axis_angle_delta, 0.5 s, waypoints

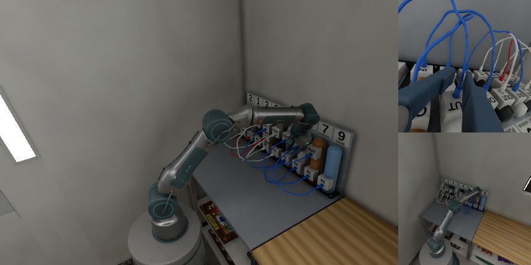R 685 -72 202, 9 40 -91, 0 92 40, 21. Base. Camera -55 -765 867, 33 82 -48, 89 -43 -13

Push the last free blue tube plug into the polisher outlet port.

position: -16.1 -2.7 6.9; rotation: -0.04 -0.70 -0.71 21.0
base: 0.0 0.0 0.0
